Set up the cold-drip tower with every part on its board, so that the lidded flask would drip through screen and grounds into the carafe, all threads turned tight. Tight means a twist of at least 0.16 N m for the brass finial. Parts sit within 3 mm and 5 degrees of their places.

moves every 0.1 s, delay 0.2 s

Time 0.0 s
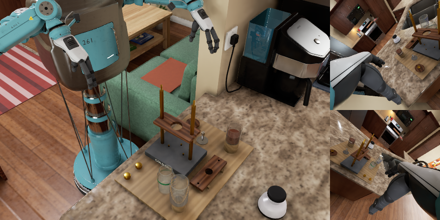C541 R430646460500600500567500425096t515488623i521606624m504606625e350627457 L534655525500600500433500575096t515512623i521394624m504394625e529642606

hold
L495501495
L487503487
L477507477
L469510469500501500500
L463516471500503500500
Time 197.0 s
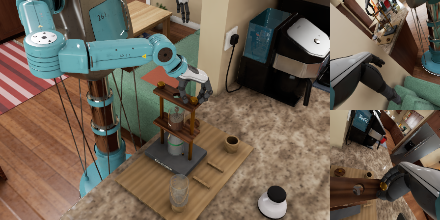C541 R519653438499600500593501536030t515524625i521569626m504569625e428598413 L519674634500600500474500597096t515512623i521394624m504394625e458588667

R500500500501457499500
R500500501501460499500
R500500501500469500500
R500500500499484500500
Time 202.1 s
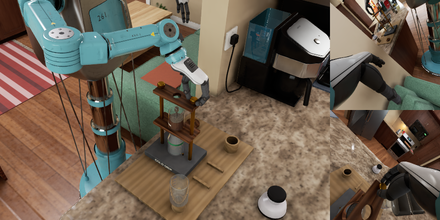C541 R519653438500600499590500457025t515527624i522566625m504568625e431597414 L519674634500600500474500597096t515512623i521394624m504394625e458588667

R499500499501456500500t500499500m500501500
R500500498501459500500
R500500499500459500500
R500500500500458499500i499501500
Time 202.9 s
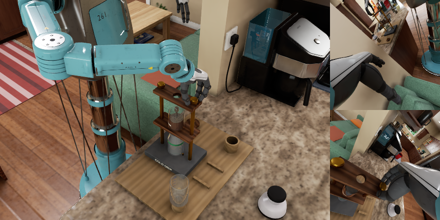C541 R519653438499600500568501573029t515525624i521569625m504569625e436601417 L519674634500600500474500597096t515512623i521394624m504394625e458588667

hold
hold
hold
hold
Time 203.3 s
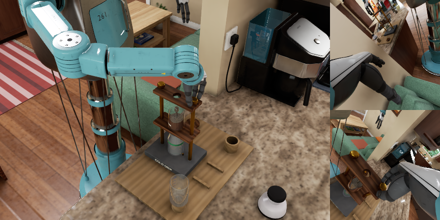C541 R519653438500600500548500588030t515525624i521569625m504569625e440602420 L519674634500600500474500597096t515512623i521394624m504394625e458588667

hold
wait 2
R500501499
hold
hold
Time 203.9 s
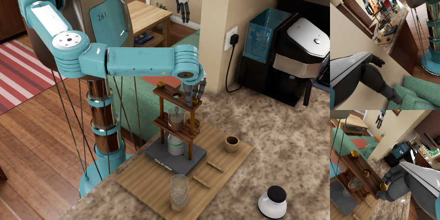C541 R519653438500600500548500588030t515525624i521569625m504569625e440602420 L519674634500600500474500597096t515512623i521394624m504394625e458588667

hold
R500501500500501500500t500506500i500495500m500494500
R500501500500503500500t500511500i500489500m500489500
R500501500500505500500t500511500i500489500m500488500
R500500500500508500500t501500500i500500499m500501500e493497495
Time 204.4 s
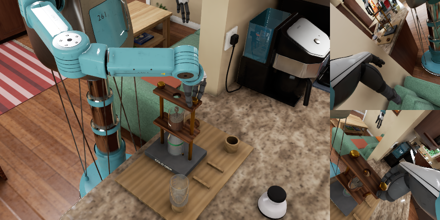C541 R519653438500600500549500587025t515527624i521567625m504567625e440602420 L519674634500600500474500597096t515512623i521394624m504394625e458588667

R500501500500516500500t501504498i500500498m500501498
R499501499500525500500t502509496i500497498m500500498
R500500500500533500500t501508497i500497499e475489487
R501499501500539500500t501506498i500495499m500497499
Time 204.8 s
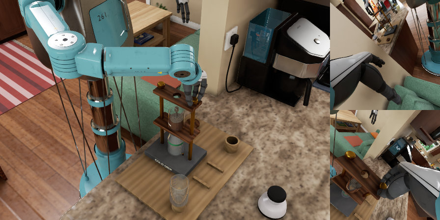C541 R519653438499600500564501577019t515530624i521565625m504565625e434601416 L519674634500600500474500597096t515512623i521394624m504394625e458588667

R501499501500541499500i499494499
R501499501500540499500t501507499m500496499
R501499501501540500500t501509498i499494498e497496499
R501500501501541500500
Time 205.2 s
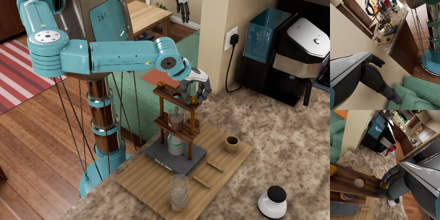C541 R519653438500600499595500532018t515531623i521564625m504564625e427594413 L519674634500600500474500597096t515512623i521394624m504394625e457588667

R501500500500544500500i500494498
R501500500500546500500
R502499500500548499500e527500513
R502499500500549499500
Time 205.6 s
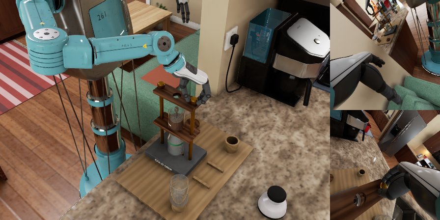C541 R519653438499600500596501472017t514532624i521564625m504564625e431595414 L519674634500600500474500597096t515512623i521394624m504394625e458587667

R502499499499548500500
R501499499499544500500e533501522
R501499500500537500500
R501499500500522500500
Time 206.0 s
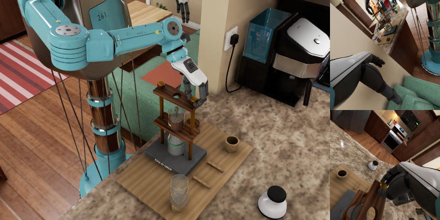C541 R520653438500600500556500417017t514531624i521563625m504564625e445596422 L519674634500600500474500597096t515512623i521394624m504394625e458588667

Rt502510497i499494499m501496499
hold
R500499500500500500500
hold
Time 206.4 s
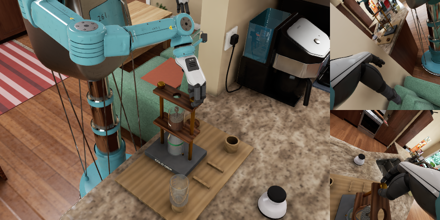C541 R520653438500600500532500405017t514532624i521563625m504564625e449596426 L519674634500600500474500597096t515512623i521394624m504394625e457588667

hold
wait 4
R500499500500497500500t501505499i500497499m500498499
R500499500500491500500t500499500i500499500m500499500
R500499500500481500500i500501500m500501500
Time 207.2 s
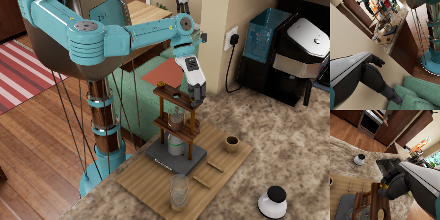C541 R520653438500600500534500406017t514531624i521563625m504564625e448596425 L519674634500600500474500597096t515512623i521394624m504394625e458588667

R500499500500471500500t500499500i500502500m500502500
R499500499500463501500t500498500i500503500m500503500e474495482
R498500499500458501500t500498500i500504500m500503500
R499500499501456500500t499496500m500504500
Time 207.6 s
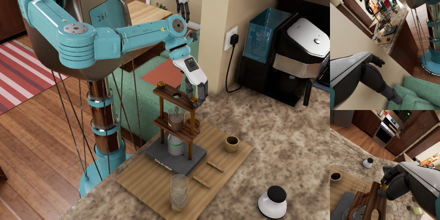C541 R520653438500600499567500426022t515529624i521565625m504566625e441595419 L519674634500600500474500597096t515512623i521394624m504394625e458588667

R499501498501455500500i500502500
R499500498501455500500t500498500e479496490
R499500499501455500500i500501500
R500500499501458500500t501499500
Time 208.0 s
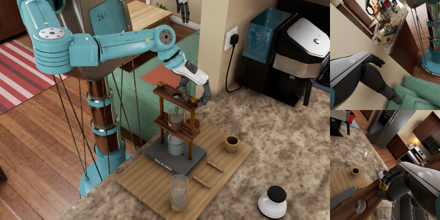C541 R519653438499600500598501482029t514525624i521568625m504569626e429594413 L519674634500600500474500597096t515512623i521394624m504394625e458588667

R501500499500460499500
R501500499500461499500
R500500500500463500500
R500500501500474500500
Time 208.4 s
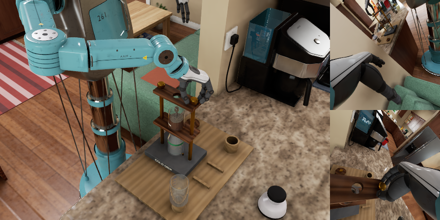C541 R520653437500600500592500539030t515525624i521569625m504570626e429596413 L519674634500600500474500597096t515512623i521394624m504394625e458588667

R500500501500488500500
hold
hold
hold
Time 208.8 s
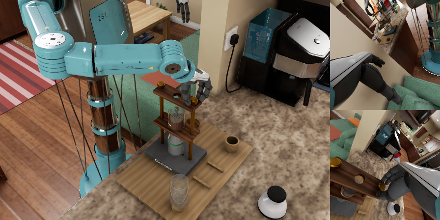C541 R520653437500600500580500560030t515525624i521569625m504570626e431599415 L519674634500600500474500597096t515512623i521394624m504394625e458588667

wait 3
R499501500
hold
R500501499
hold
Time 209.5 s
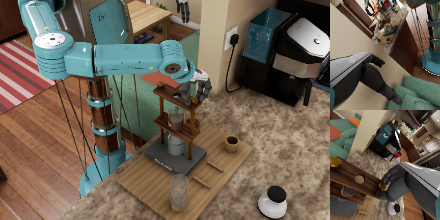C541 R519653438500600500580500560030t515525624i521569625m504570626e431599415 L519674634500600500474500597096t515512623i521394624m504394625e458588667

hold
Rt500501500i500499500m500498500
Rt500505500i500495500m500495500
Rm500495500
Ri500495500m500494500
Rt500504500i499500500m500494500
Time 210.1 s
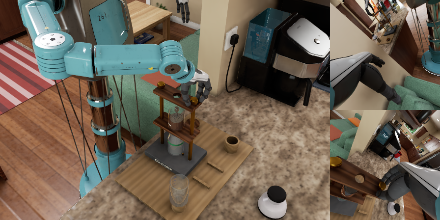C541 R519653437500600500580500560025t515527624i521567625m504567626e431599415 L519674634500600500474500597096t515512623i521394624m504394625e458588667

Rt500499500i500501500m500494500
Rm500494500
Rt500507498i500493498m500498498
Rt501518495i499487497m500495497
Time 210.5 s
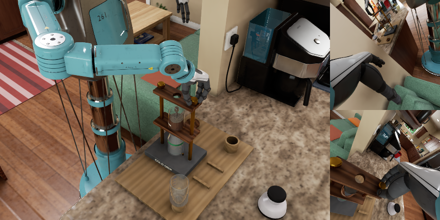C541 R520653437500600500580500560021t515528624i521566626m504561626e431599415 L519674634500600500474500597096t515512623i521394624m504394625e458588667

Ri499488497
Rt502518494i499487496m500494497
Rt502518494
Rt502518494i499485495m501493497
R500500500500501500500
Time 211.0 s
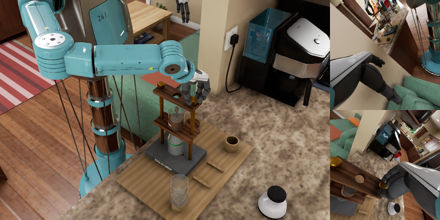C541 R519653437500600500580500560016t515531624i521564625m504560625e431599415 L519674634500600500474500597096t515512623i521394624m504394625e458588667

R500500500500503500500
R500500500500504500500
R500500500500506500500
R499500500500510500500
R499500500500514500500
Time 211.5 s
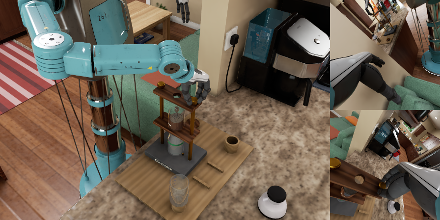C541 R520653437500600500584500555016t515531624i521564625m504560625e430599414 L519674634500600500474500597096t515512623i521394624m504394625e458588667

R500500500500512500500t503520493m500494498
Rt503522493i499484495
hold
R500500500
